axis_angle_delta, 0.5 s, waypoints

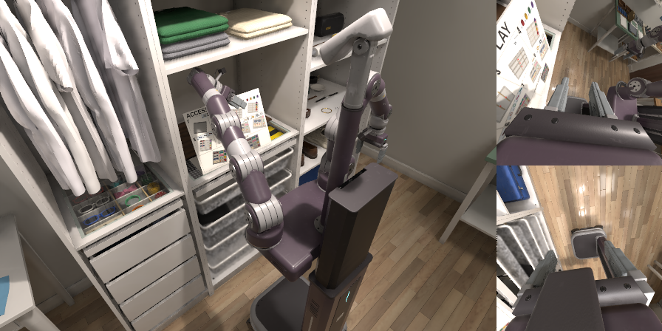R 73 -460 158, 0 0 -100, -100 -3 0, 93. L 505 -75 381, -27 -70 -66, -93 2 36, 40. Base. Camera -405 601 959, 62 -48 -63, -63 -77 -4

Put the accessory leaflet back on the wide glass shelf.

right position: 0.1 0.0 0.0; rotation: 0.00 1.00 -0.02 0.2; gripper: 9.4
left position: 0.2 0.0 -0.1; rotation: 0.17 0.98 0.04 0.1
base: 0.0 0.0 0.0
